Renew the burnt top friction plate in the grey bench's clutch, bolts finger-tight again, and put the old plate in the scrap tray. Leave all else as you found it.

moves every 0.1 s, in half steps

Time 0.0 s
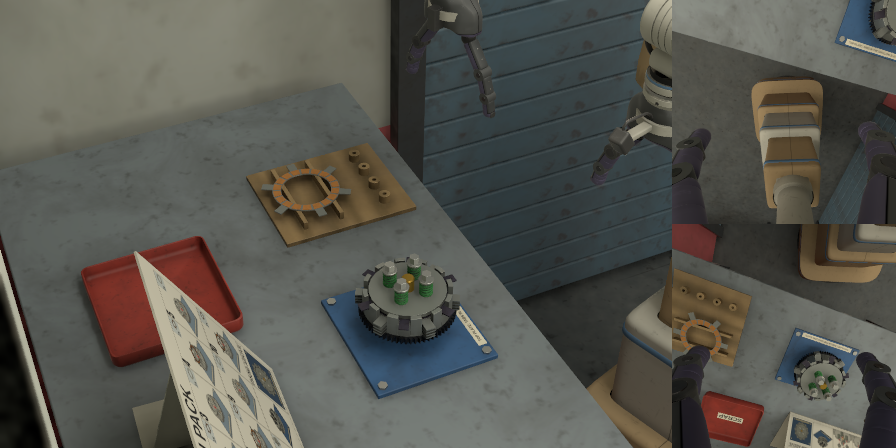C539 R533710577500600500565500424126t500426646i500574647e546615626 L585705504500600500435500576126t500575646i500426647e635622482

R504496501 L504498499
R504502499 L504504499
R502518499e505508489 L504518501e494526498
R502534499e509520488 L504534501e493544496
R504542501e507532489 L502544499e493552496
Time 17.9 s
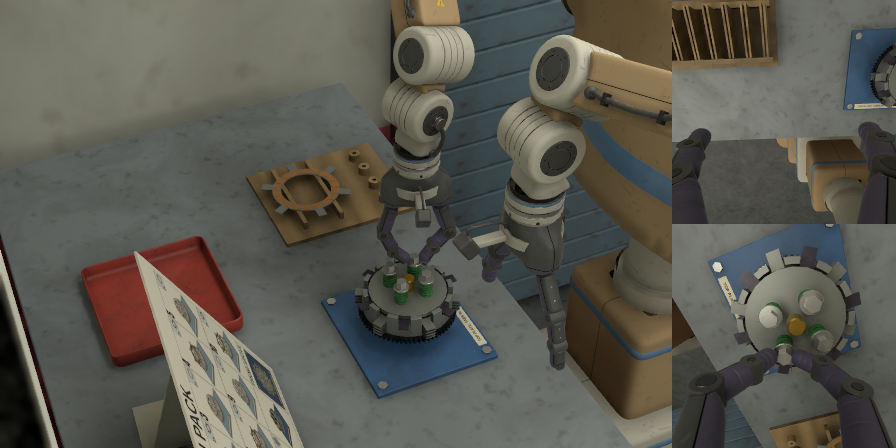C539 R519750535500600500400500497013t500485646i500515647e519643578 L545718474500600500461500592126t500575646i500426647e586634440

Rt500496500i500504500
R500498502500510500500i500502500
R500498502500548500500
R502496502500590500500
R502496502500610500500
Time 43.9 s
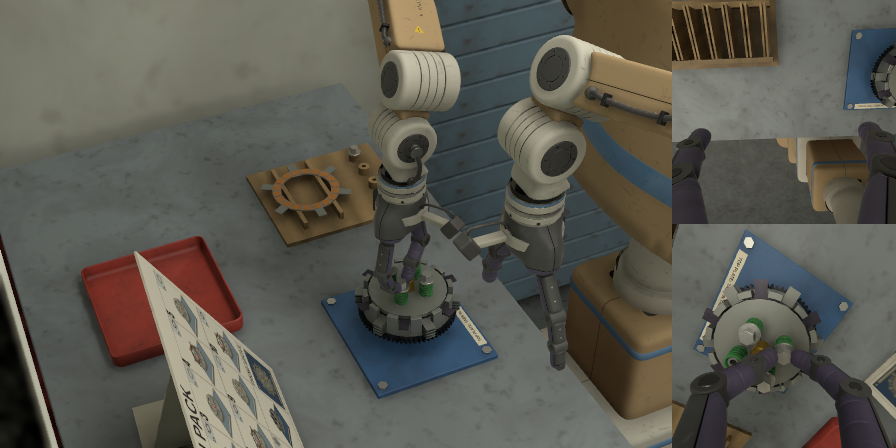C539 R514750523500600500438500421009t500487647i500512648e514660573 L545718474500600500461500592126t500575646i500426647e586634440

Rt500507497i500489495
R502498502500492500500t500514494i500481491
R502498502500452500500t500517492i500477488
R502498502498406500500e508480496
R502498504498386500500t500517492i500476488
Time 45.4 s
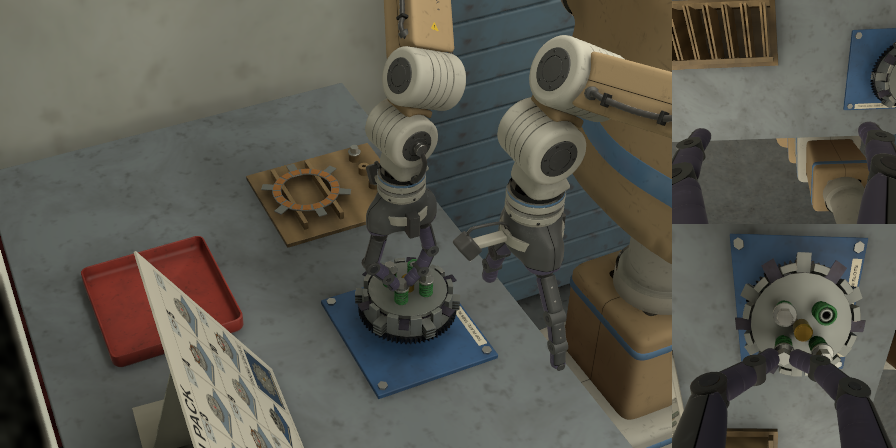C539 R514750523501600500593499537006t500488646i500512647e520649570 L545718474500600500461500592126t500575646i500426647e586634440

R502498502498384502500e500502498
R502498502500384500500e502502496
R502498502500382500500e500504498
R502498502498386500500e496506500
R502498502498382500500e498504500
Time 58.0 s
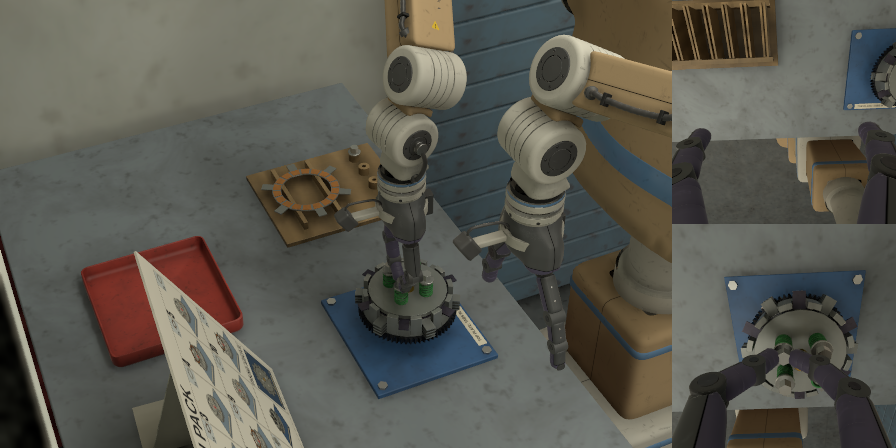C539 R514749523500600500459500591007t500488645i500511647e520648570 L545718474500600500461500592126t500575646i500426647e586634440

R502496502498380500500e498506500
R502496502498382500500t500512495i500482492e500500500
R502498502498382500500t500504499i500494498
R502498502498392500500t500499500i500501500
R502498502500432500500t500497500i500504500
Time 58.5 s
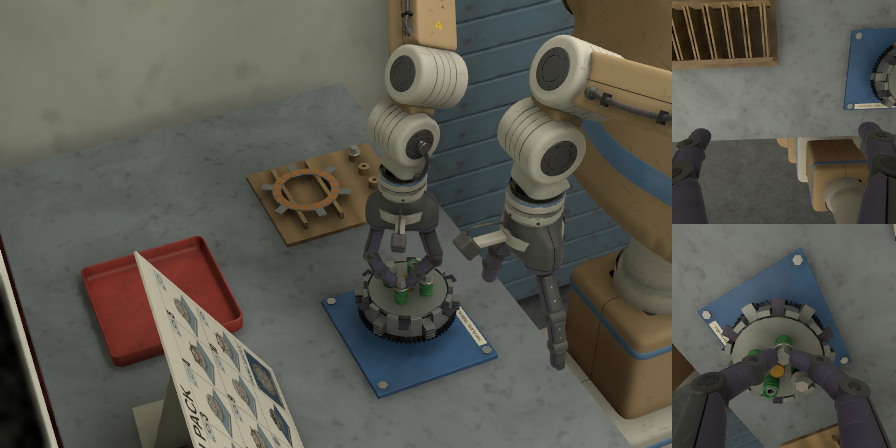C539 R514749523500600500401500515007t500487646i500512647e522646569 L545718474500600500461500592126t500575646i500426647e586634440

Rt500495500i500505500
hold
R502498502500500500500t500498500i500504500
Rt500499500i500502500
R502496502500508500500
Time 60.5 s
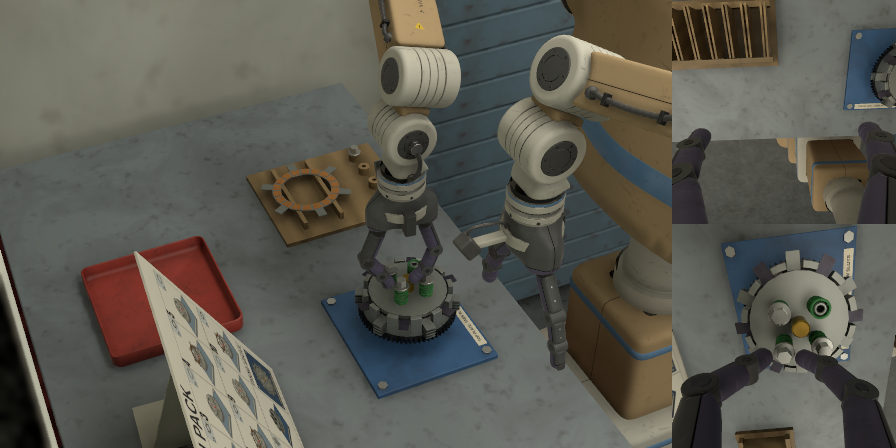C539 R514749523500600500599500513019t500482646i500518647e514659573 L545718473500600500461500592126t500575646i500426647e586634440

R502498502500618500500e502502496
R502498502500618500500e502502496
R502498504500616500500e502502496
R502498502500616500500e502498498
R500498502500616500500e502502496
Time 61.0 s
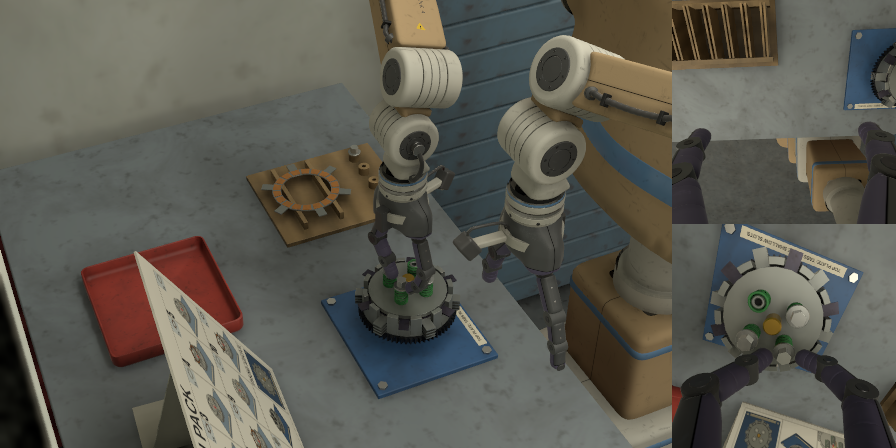C539 R514749523500600500556500417019t500482646i500518647e514659573 L545718474500600500461500592126t500575646i500426647e586634440

R502496502500618500500e502502496
R502496504500616500500t500505500i500494499e500504498
R502498504500610500500e500504498
R502500502500596500500i500494500
R502500502500558500500t500505500i500495500
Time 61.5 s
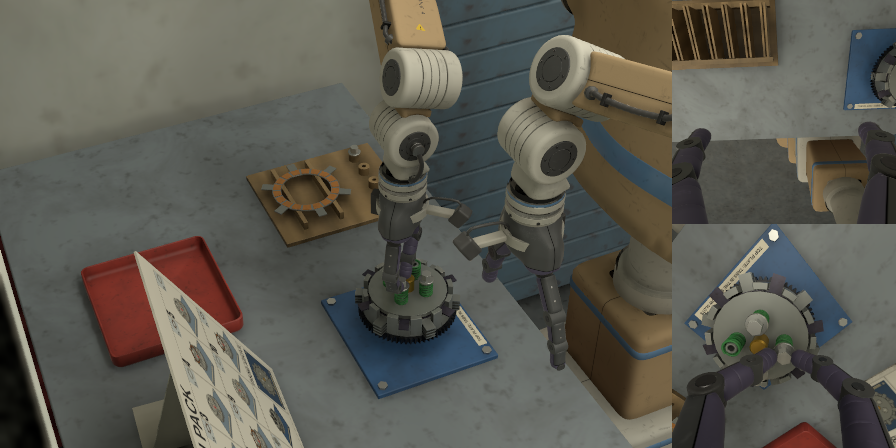C539 R514749523500600500455500411011t500486646i500513646e514660573 L545718474500600500461500592126t500575646i500426647e586634440

Rt500501500i500499500
Rt500506497i500491496
Rt500511494i500483491
R502498502500492500500t500516492i500477488
R502496502500450500500t500515493
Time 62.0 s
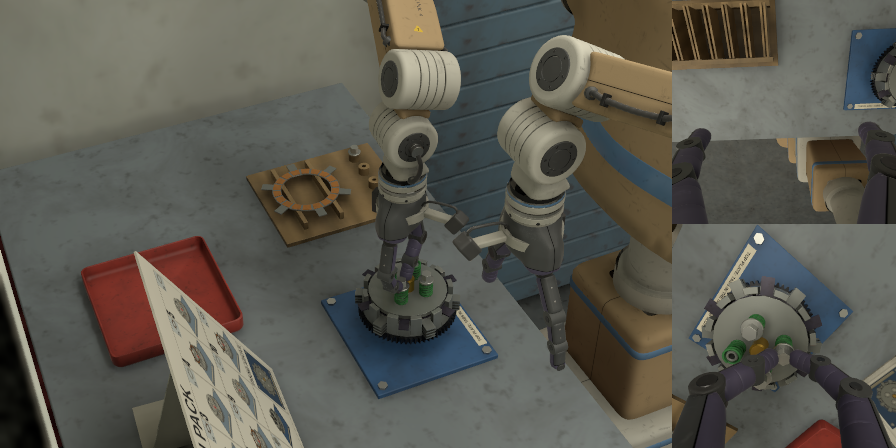C539 R514749523500600500450500414007t500488645i500512646e514660573 L545718473500600500461500592126t500575646i500426647e586634440

R502496502498406500500e508478498
R502496502498386500500
R502496502500384500500
R500496502500382500500e514476491
R500496502500382500500
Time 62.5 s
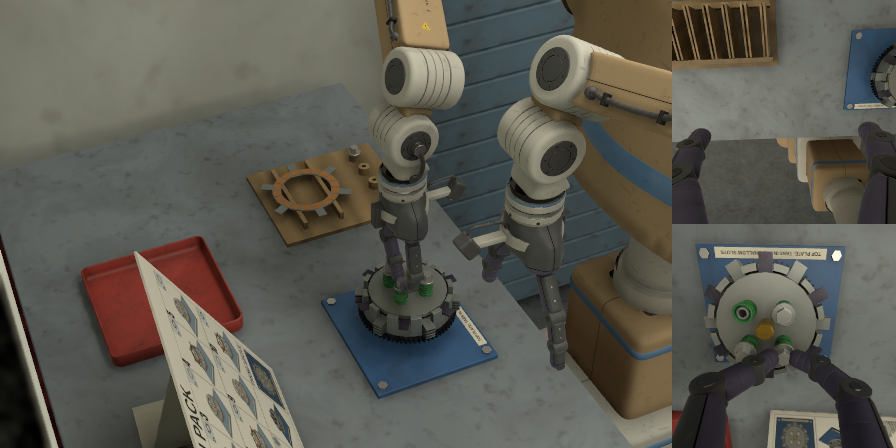C539 R514749523500600500547500411007t500488645i500512646e516654572 L545718474500600500461500592126t500575646i500426647e586634440

R502496502500380500500
R502496502500384500500
R500496502500382502500
R500496502498384502500
R500496502498382500500e506494496
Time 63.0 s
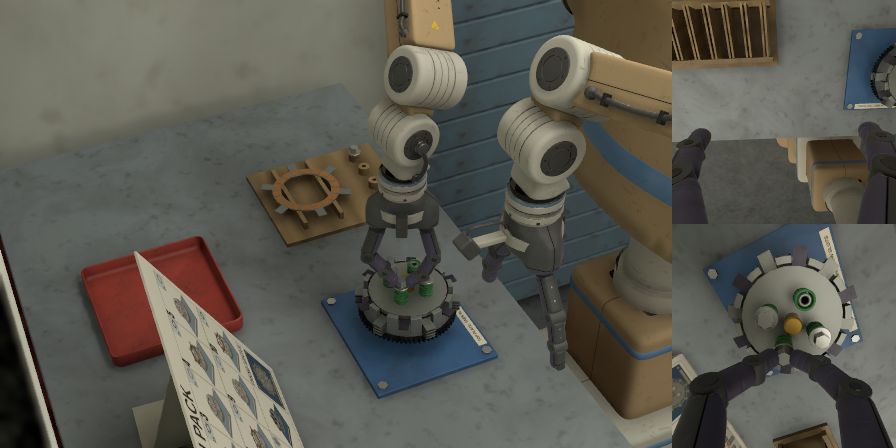C539 R514749523500600500600500494007t500488645i500512646e520648571 L545718474500600500461500592126t500575646i500426647e586634440

R502496502500384500500e502502496
R502496502500384502500e502502496
R502496502498384502500e500502498
R502496502498382500500e500500500
R502496502500384500500e500502498
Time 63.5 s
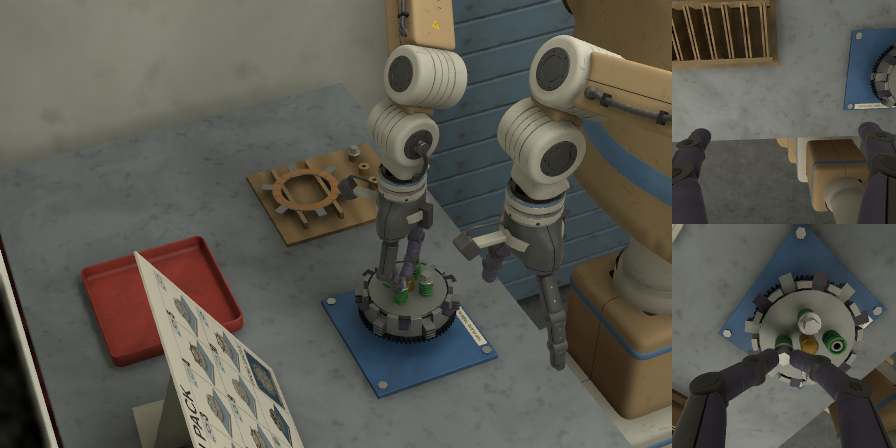C539 R514749523500600500540500592007t500488645i500512646e520648570 L545718474500600500461500592126t500575646i500426647e586634440

R502496502500382500500e500504498
R502496502498382500500e498504500
R502496502498384500500e500500500
R502496502498382500500e502500498
R502496502498384500500e500502498
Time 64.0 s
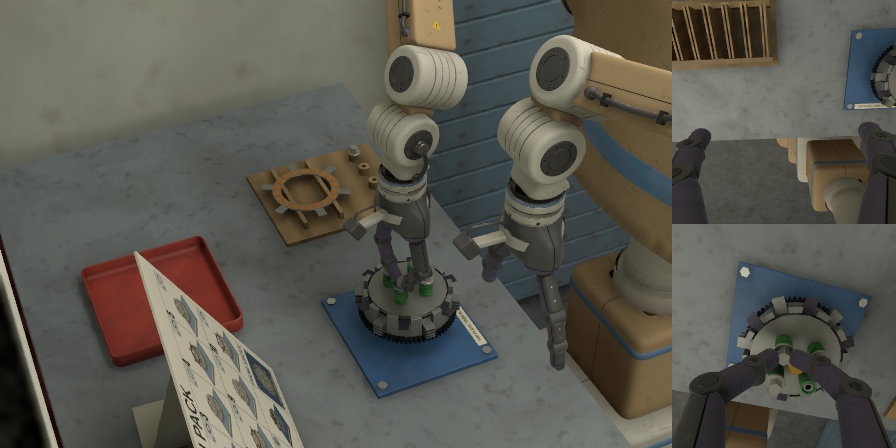C539 R514749523500600500435500576007t500488645i500512646e521648570 L545718474500600500461500592126t500575646i500426647e586634440

R502496502498382500500t500511495i500482491e496506500
R502496502500384500500t500504499i500494498
R502496502500394500500t500499500i500501500
R502496502500432498500t500497500i500503500
R500496502500476498500t500496500i500504500
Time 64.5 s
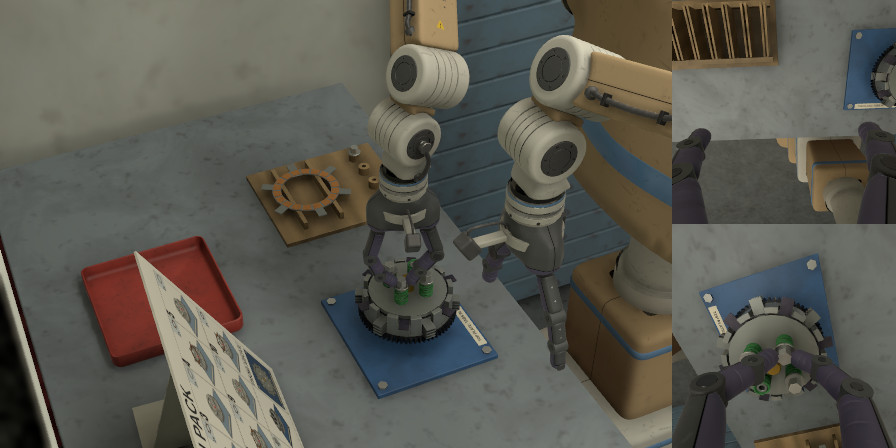C539 R514749523500600501400500490010t500487646i500514647e522646569 L545718473500600500461500592126t500575646i500426647e586634440

R500498502
Ri500503500
Rt500499500
Rt500499500
R502496502500528500500t500498500
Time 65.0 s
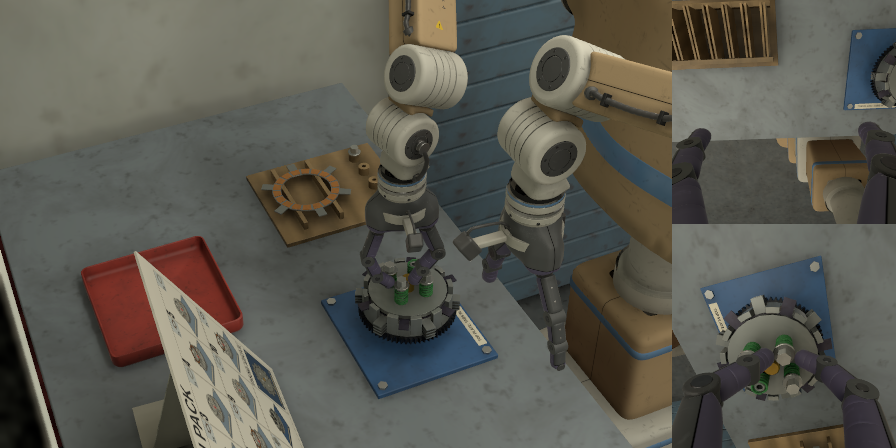C539 R514749523500600500400500491018t500483646i500517647e522646569 L545718474500600500461500592126t500575646i500426647e586634440

R502496502500576500500
R500498502500608502500
R502498504500614502500
R502498504500618500500
R502498502500616500500
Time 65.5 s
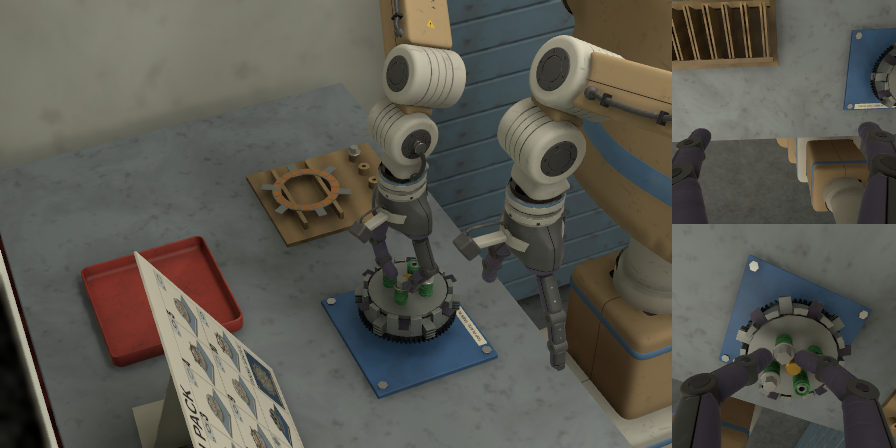C539 R514749523500600500440500580019t500482646i500517647e518651572 L545718474500600500461500592126t500575646i500426647e586634440

R502498502500618500500
R502496502502616500500
R502496502502618500500
R502498502500618502500
R502498504500616500500e494516502
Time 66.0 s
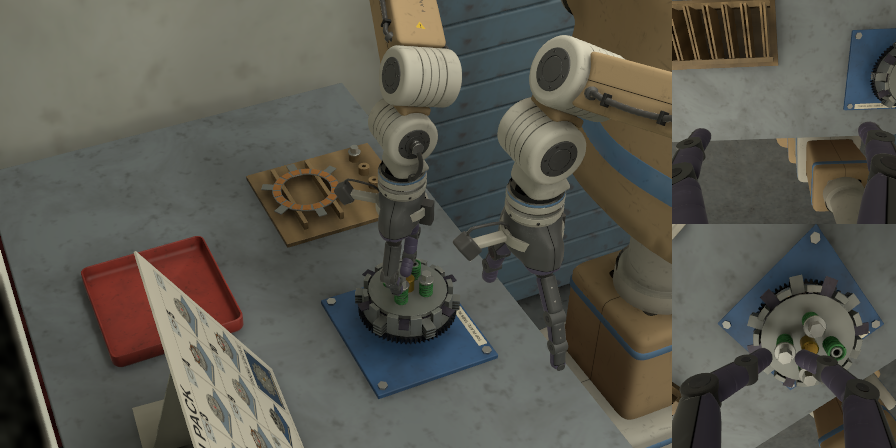C539 R514749523500600500547500588019t500482646i500517647e514658573 L545718473500600500461500592126t500575646i500426647e586634440

R502498504500616500500e500506498
R502498502502616500500e504500494
R502498502500620500500e502500496
R502498502500618500500e500502498
R502498502500616500500e502502496
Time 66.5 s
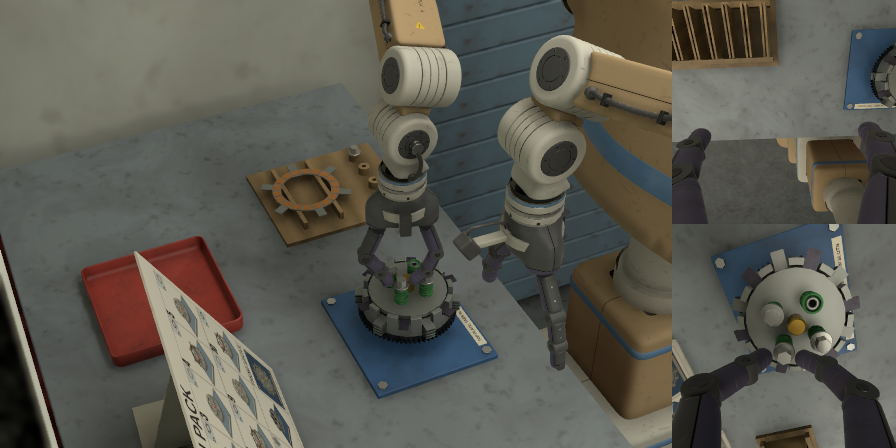C539 R514749523500600500600500497019t500482646i500517647e514659573 L545718474500600500461500592126t500575646i500426647e586634440

R502498502500616500500e502502496
R502496502500620500500e502502496
R502496502500618500500e502502496
R502498502500618500500e502502496
R502498504500616500500e502498498
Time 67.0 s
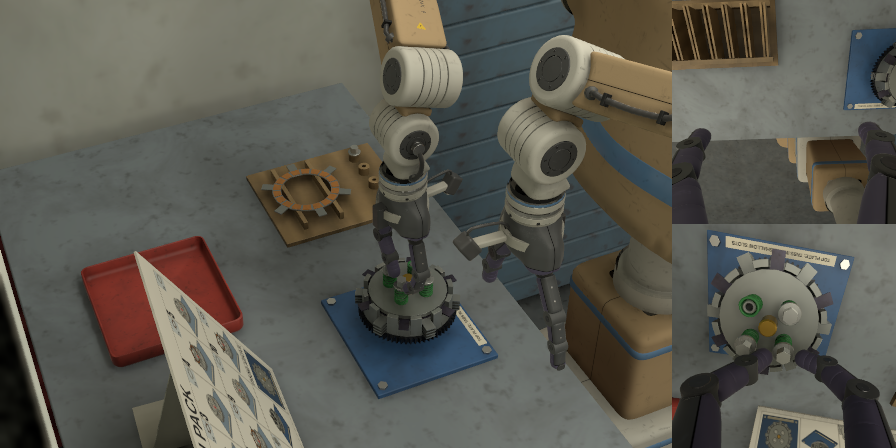C539 R514749523500600500540500408019t500482646i500517647e514659573 L545718474500600500461500592126t500575646i500426647e586634440

R500498504500614500500e502502496
R502498502500616500500t500504500i500495500e500506498
R502498502500616500500e500504498
R502498502500588500500t500504500i500495500e500500500
R502498502500540500500t500504500i500495500
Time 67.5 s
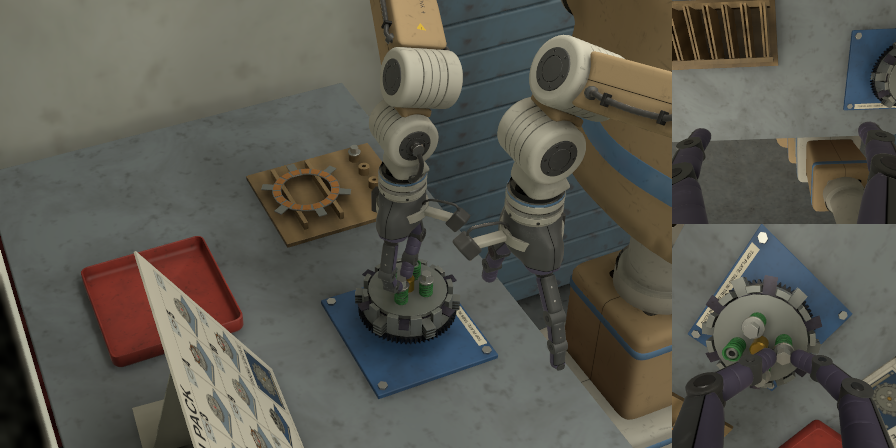C539 R514749523500600500449500414011t500485646i500513647e515659573 L545718474500600500461500592126t500575646i500426647e586634440

Rt500504500i500495500
Rt500499500i500499500
Rt500505498i500491496
R502498504498474500500t500511495i500482491
R502498504500426500500t500516492i500476487
R502498504500394500500t500515493i500477488e512476493
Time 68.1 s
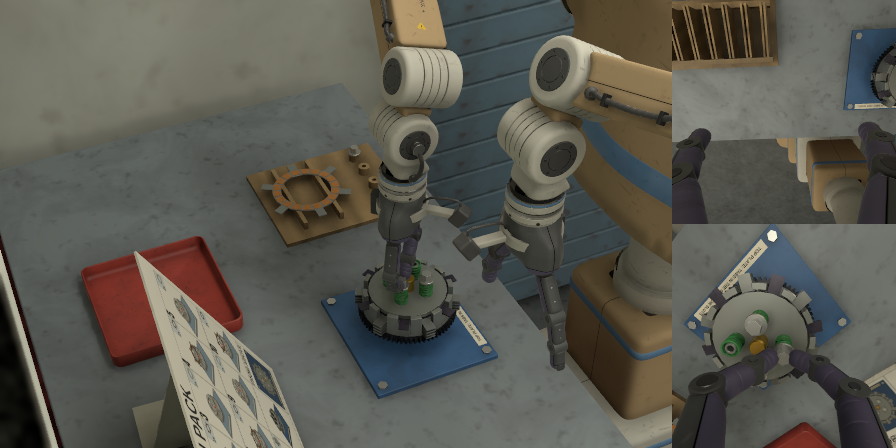C539 R514749523500600500472500404007t500487645i500511647e515658573 L545718473500600500461500592126t500575646i500426647e586634440

R502496502500384500500t500515493i500476488
R500496502500384500500
R500496502500380500500
R500496502500384500500
R500496502500382500500e518476489
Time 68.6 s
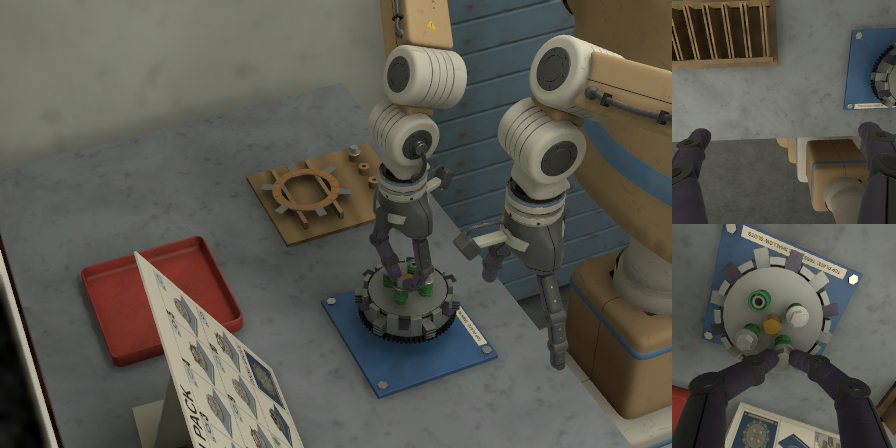C539 R514749523500600500573500432007t500488645i500511647e518651571 L545718474500600500461500592126t500575646i500426647e586634440

R500496502498380500500
R500496502498384502500e508492496
R500496502500384502500e502502498
R500496502500382500500e500504498
R500496502498384500500
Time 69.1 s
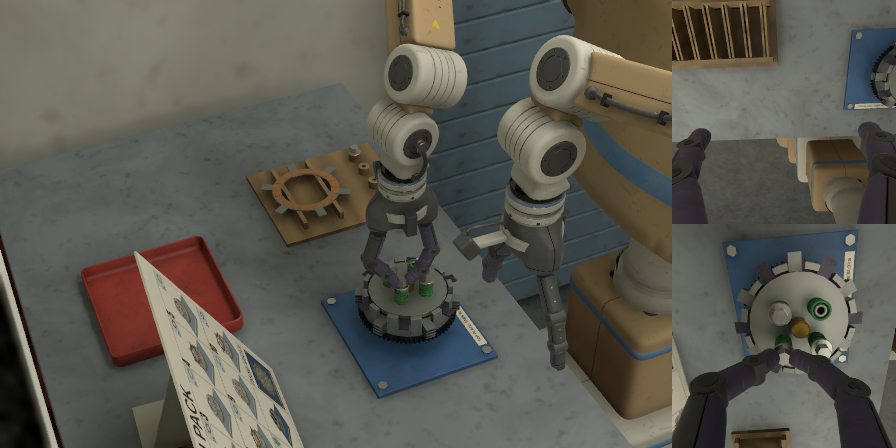C539 R514749523501600500593499538007t500488645i500511647e520648570 L545718474500600500461500592126t500575646i500426647e586634440

R502496502498384502500e502500496
R502496500498382502500e496508498
R502496500498380500500e496506500
R502496502498382500500e502502496
R502496502498384500500e502500498
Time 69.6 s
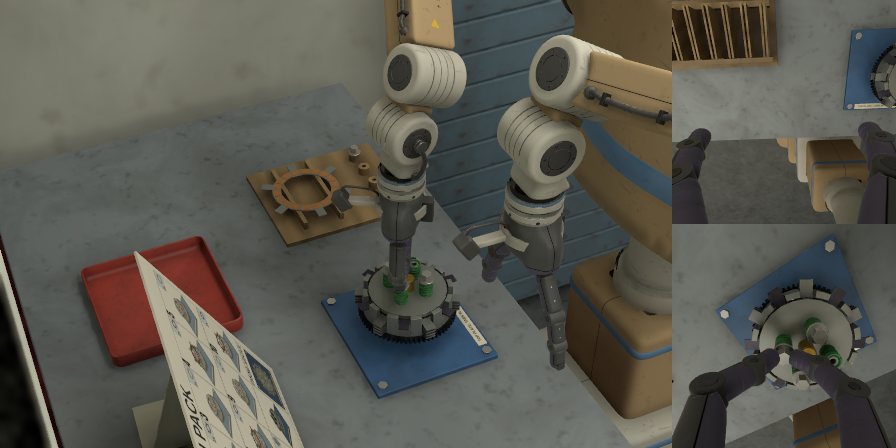C539 R514749523500600500507500600007t500488645i500511647e520648570 L545718474500600500461500592126t500575646i500426647e586634440

R502494502498382500500e500500500
R502490502498386500500e500498500
R502488502498414500500e498502500
R502490502500456500500e498502502
R502496502500490500500
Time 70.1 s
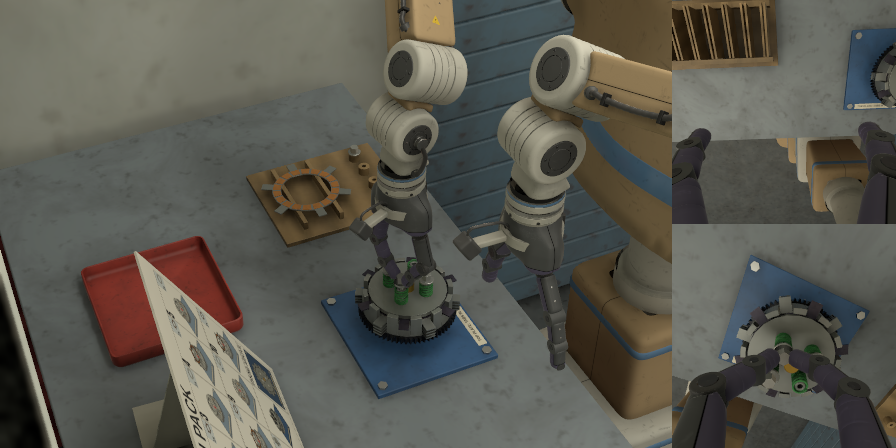C539 R514748523500600500430500571006t500488645i500511647e520647571 L545718474500600500461500592126t500575646i500426647e586634440

hold
hold
R502474504
R503452514500508500500
R497458554500532500500
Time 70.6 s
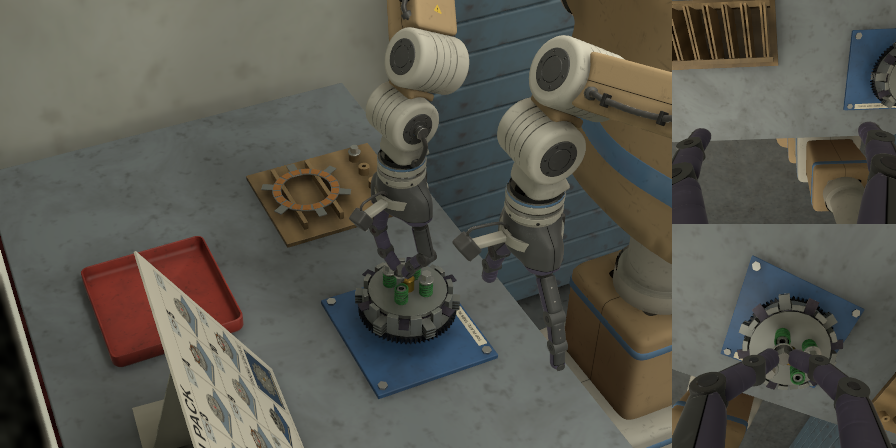C539 R514743524500600500431500573006t500488645i500511647e521644573 L545718473500600500461500592126t500575646i500426647e586634440

R491474599500556500500
R488486619500566500500
R488496623500570498500
R488504623502572498500
R488508623502572500500e487506605
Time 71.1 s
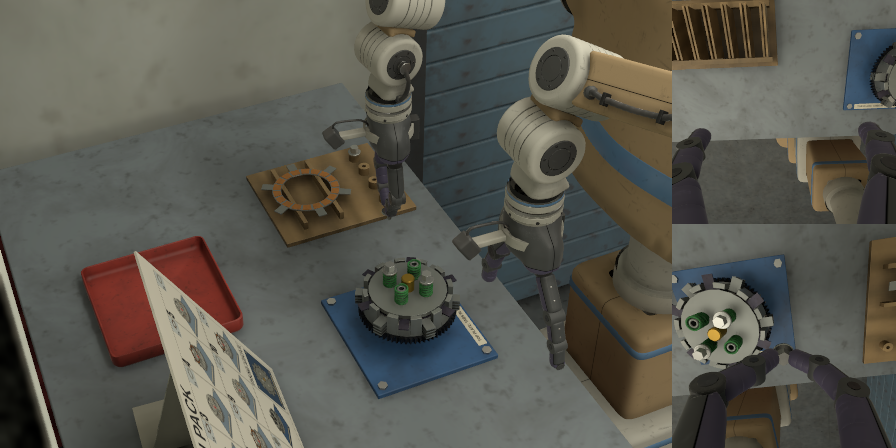C539 R511739550500600499478501598006t500488645i500511647e512642602 L545718474500600500461500592126t500575646i500426647e586634440

R490514623502570500500e491516609
R492516619502568498500e493536612
R490518619502570500500e503542614
R490520621502570500500e515552615
R490520621502570500500e527554613
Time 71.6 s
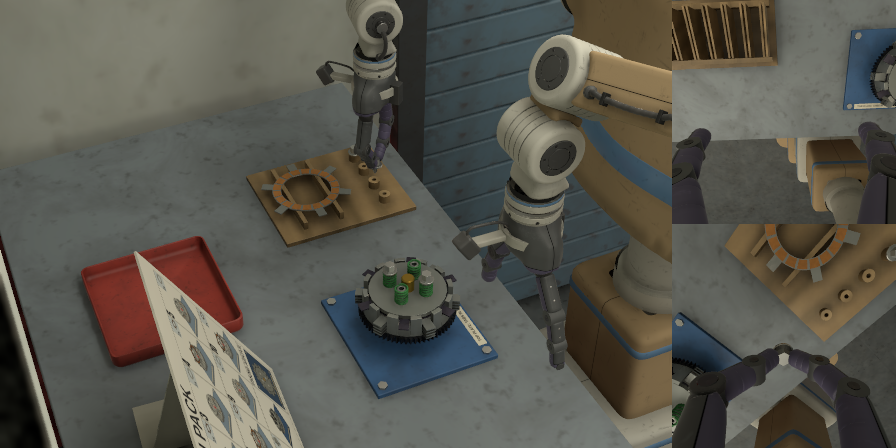C539 R507745587500600499550501587006t500488645i500511647e513651636 L545718474500600500461500592126t500575646i500426647e586634440

R490520617504568500500
R489526615504568500500
R491534605502562500500t500514494i500476487
R494550580502546500500
R496562550502528502500
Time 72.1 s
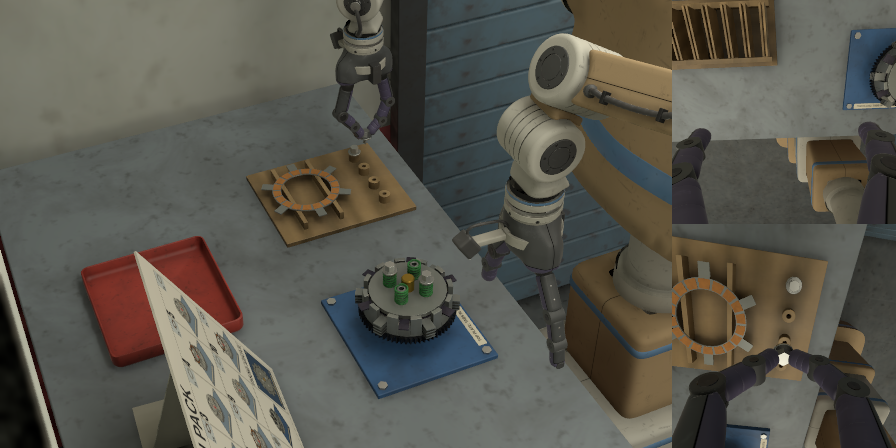C539 R504755616501600499589500545006t500488645i500511647e525665660 L545718474500600500461500592126t500575646i500426647e586634440

R497560524502514502500e500538506
R500548508502506502500e492534494
R502526502
hold
hold
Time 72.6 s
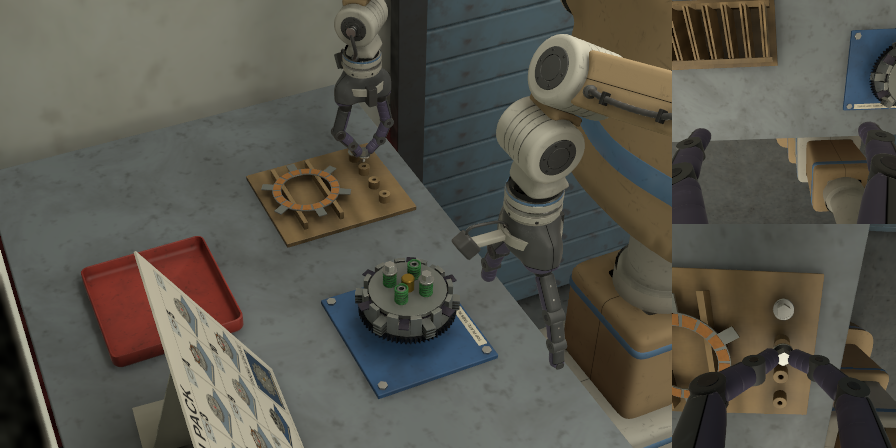C539 R504766619500600500592500539006t500488645i500511647e525672661 L545718474500600500461500592126t500575646i500426647e586634440

R502496498
hold
hold
R502496496
R504496494
hold
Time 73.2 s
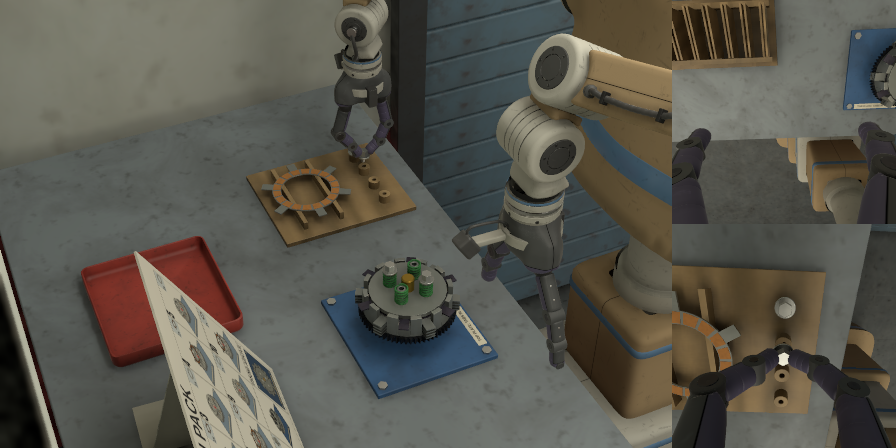C539 R504766618500600500592500539006t500488645i500511647e525671661 L545718474500600500461500592126t500575646i500426647e586634440

hold
hold
R502506500
R504516500
R504518502
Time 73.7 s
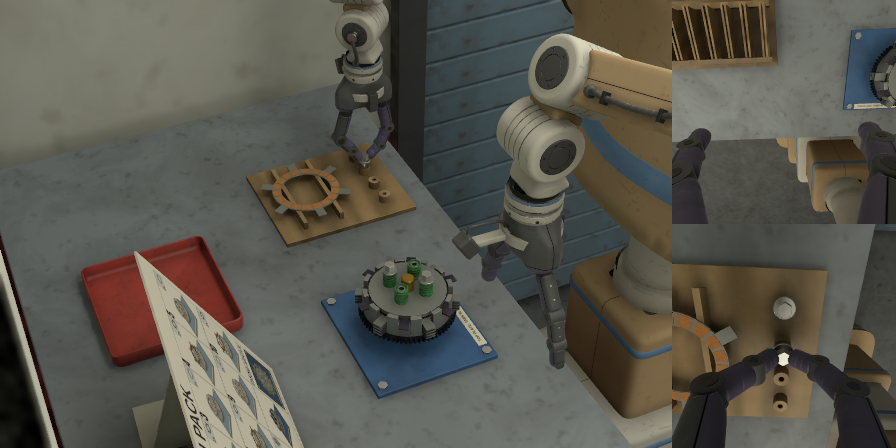C539 R504768619500600500592500539006t500488645i500511647e524672661 L545718474500600500461500592126t500575646i500426647e586634440

R502516500e496516498
R502508500
hold
hold
hold
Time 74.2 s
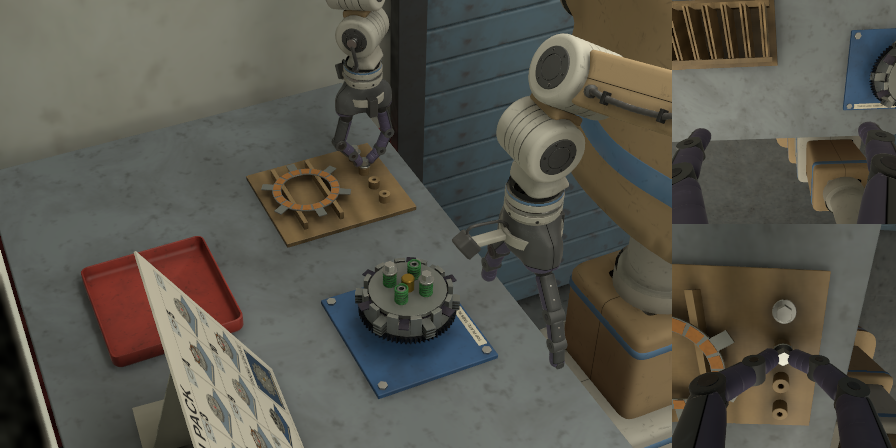C539 R504770619500600500592500539006t500488645i500511647e524674661 L545718474500600500461500592126t500575646i500426647e586634440

Rt500507497i500487494
Rt500501500i500499500
Rt500498500i500502500
R504492498t500496500i500504500
R504468498t500496499i500504499
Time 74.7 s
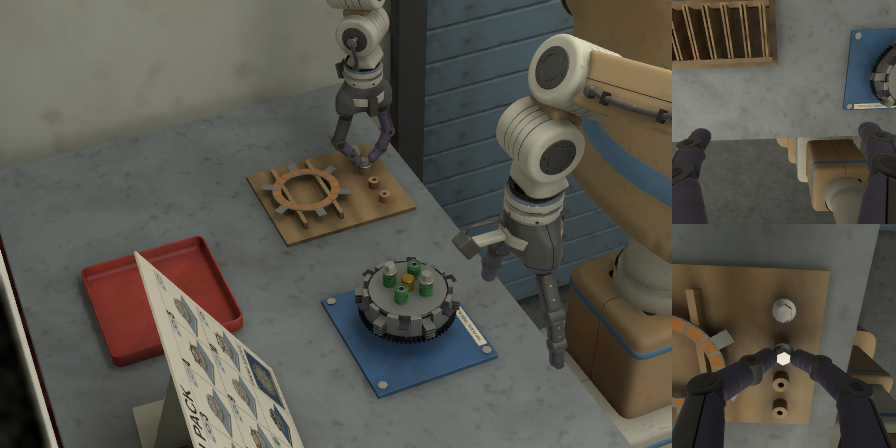C539 R504769619500600500592500539012t500485646i500514647e524674661 L545718474500600500461500592126t500575646i500426647e586634440

R504442490500506500500t500497500
R510424461500530500500t500499500i500504500
R517418429502556498500
R521436401502580498500t500499500e442440421
R525456383500594498500e437442397
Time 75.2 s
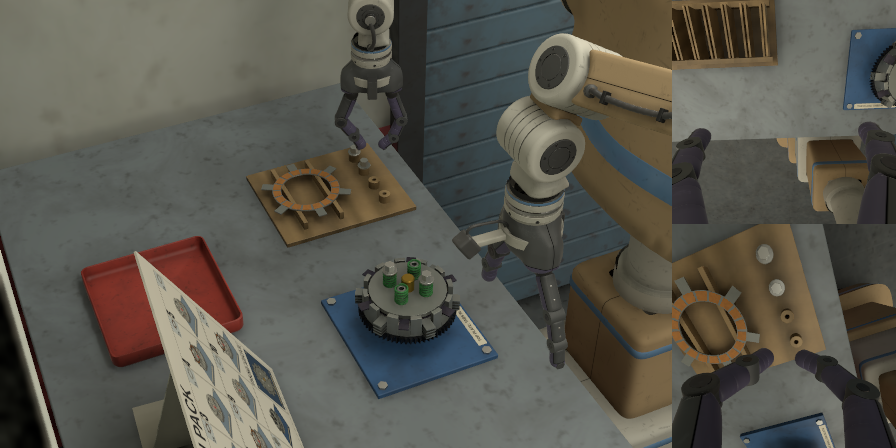C539 R507753605499600500600501501018t500483645i500518646e518665653 L545718474500600500461500592126t500575646i500426647e586634440

R526466377500600500500e442450381
R528470379500600498500
R530468374498602498500t500500501e468460375
R530468374498604498500e484458369
R528472375500604500500e492470374
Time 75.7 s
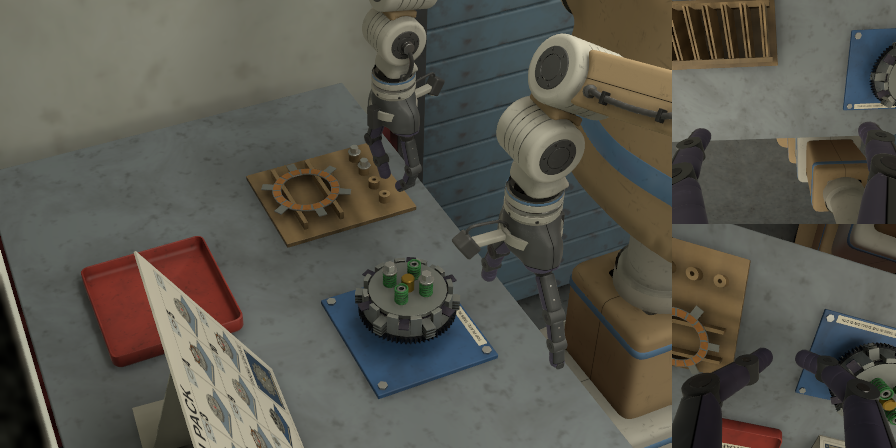C539 R513744571500600501558501419019t500482646i500518647e508652619 L545718474500600500461500592126t500575646i500426647e586634440

R528478373498604500500e502488374
R530486372498604500500
R528492377498602500500
R528498379498602500500e527510387
R525504393498592500500e535506400
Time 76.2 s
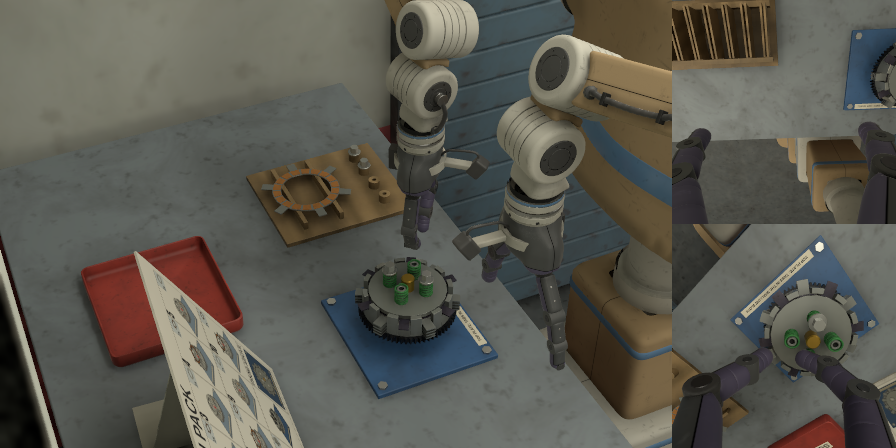C539 R521742534500600501457501410019t500482646i500518647e511651585 L545718474500600500461500592126t500575646i500426647e586634440

R517514427498564502500e525516431
R508524466498532502500e508524466
R502518490
hold
R500498502498500500500
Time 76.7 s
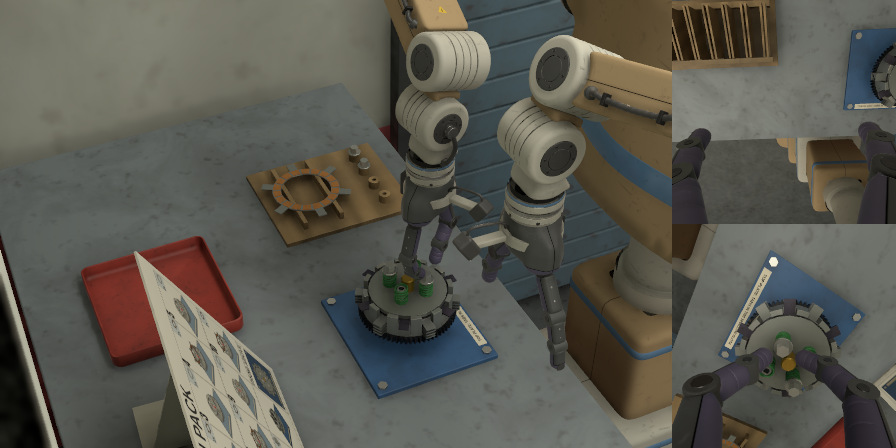C539 R523746526500600501438501421019t500482646i500518647e515654574 L545718474500600500461500592126t500575646i500426647e586634440

hold
hold
R500506506500496500500
R500514508500492500500t500506500i500495500
R500518506
R500516502t500506500i500495500
